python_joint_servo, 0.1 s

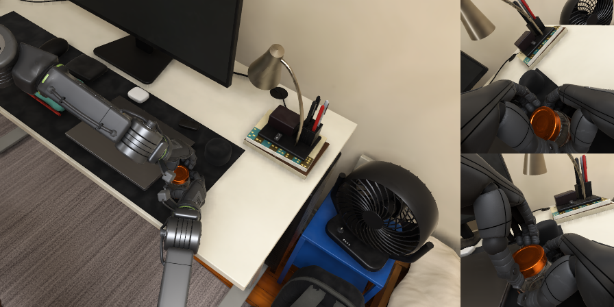R joints 13 24 -24 107 -147 42 -114, 554 -70 38, 24 83 -50, 96 -27 1, 52, tips 13 8 104, 18 71 105, 4 74 106, -10 71 102, -23 68 92. L joints 101 5 -116 87 63 -59 90, 556 -72 76, -1 0 -100, -99 12 1, 56, tips 13 -5 105, 18 -73 106, 3 -74 105, -10 -74 102, -23 -75 92. Torso joints 628. Camera 133 -420 824, 56 30 -77, 57 -81 11
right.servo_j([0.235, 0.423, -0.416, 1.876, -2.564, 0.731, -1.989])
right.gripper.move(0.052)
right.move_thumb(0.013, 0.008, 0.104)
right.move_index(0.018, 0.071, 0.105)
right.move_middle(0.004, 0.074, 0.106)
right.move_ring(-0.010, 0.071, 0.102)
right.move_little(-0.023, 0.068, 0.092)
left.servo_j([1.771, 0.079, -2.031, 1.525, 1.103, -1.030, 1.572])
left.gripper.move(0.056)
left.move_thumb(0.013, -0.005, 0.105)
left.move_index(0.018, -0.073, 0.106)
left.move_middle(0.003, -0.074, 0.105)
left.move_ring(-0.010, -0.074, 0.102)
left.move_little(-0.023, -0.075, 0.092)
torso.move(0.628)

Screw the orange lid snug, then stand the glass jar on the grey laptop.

right.servo_j([0.236, 0.421, -0.416, 1.874, -2.564, 0.732, -1.988])
right.gripper.move(0.037)
right.move_thumb(0.013, 0.043, 0.095)
right.move_index(0.017, 0.052, 0.102)
right.move_middle(0.004, 0.061, 0.104)
right.move_ring(-0.011, 0.066, 0.101)
left.servo_j([1.726, -0.060, -1.985, 1.365, 1.174, -1.356, 1.912])
left.move_index(0.018, -0.074, 0.106)
left.move_little(-0.023, -0.076, 0.091)
